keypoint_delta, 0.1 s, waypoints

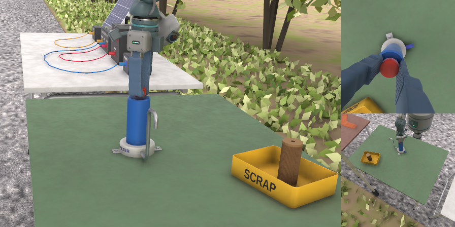R -55 294 1112, -1 100 0, 26 0 97, 31. Camera 1250, 2 30 95, 100 -6 0

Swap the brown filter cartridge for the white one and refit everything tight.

R505499496486500520518501480
